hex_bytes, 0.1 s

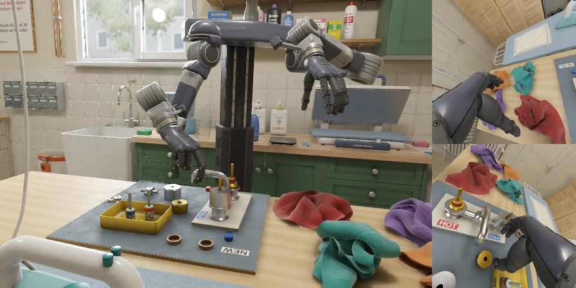R -72 234 776, 0 100 -1, 84 -1 -54, 56, tips 15 11 124, 24 82 125, 6 82 125, -10 41 62, -22 39 57. L 266 42 783, 0 100 0, -28 0 96, 96, tips 15 12 123, 21 -106 124, 4 -106 125, -13 -107 122, -28 -104 102. Base. Camera 352, 0 18 98, 100 -3 0

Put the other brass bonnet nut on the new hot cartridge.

7FC7B48BE8008008006AE80080080080080080080080080080080080C8077FF80D800800800800800800000800800800800800800800800800800800800800800800800800800
